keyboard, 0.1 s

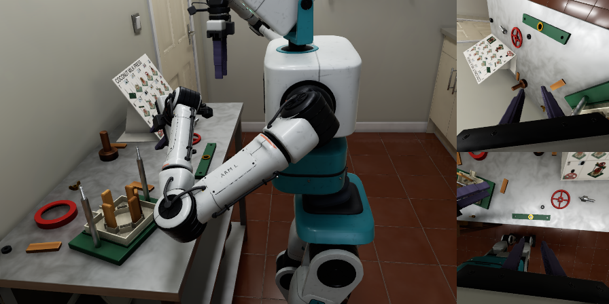R -46 331 1194, -4 100 -8, 23 9 97, 43. L -245 462 1004, -47 64 61, 26 76 -59, 44. Base. Camera 641, -3 46 89, 100 7 0

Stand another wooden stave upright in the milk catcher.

R> d4 f2 w4 i1 q1 L> f7 w3 k5 e3 j5
